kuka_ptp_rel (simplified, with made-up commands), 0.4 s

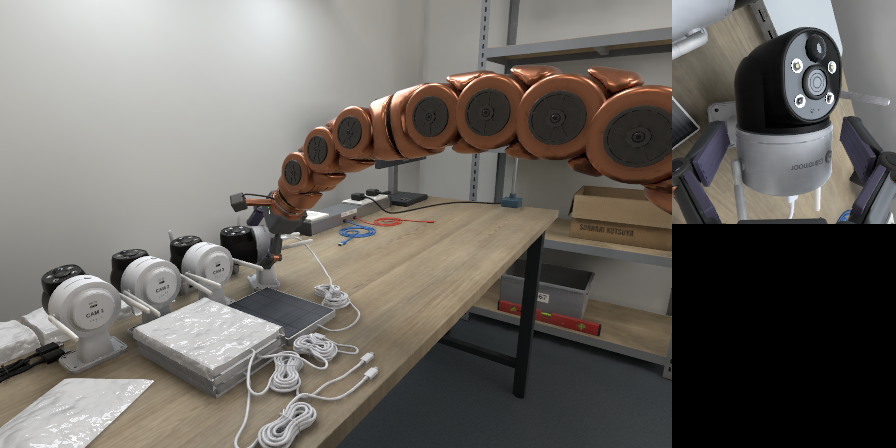R joints -38 23 -2 8 7 12 -76, 712 583 837, 49 50 -72, 74 21 64, 96. Torso joints 458. Camera -99 516 1091, 96 -11 -26, -12 -99 -2

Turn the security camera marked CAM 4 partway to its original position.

PTP_REL {A1 0.47, A2 -2.56, A3 0.07, A4 2.90, A5 2.39, A6 -1.27, A7 -2.64}
